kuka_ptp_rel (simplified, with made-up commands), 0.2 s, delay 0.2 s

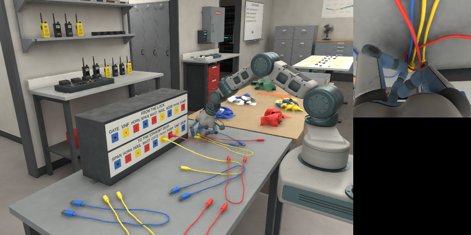R joints 76 -66 56 78 0 19 -46, 680 -251 9, 45 -6 -89, 73 61 32, 35, tips 0 -25 127, -23 0 99, 0 29 158, -29 0 157. Torso joints 585. Base. Camera -8 963 571, 54 -78 -31, -83 -56 -2

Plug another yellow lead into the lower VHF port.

PTP_REL {A1 1.16, A2 -0.68, A3 -0.70, A4 1.47, A5 -0.23, A6 -0.75, A7 -0.36}
GRIP(34.8)
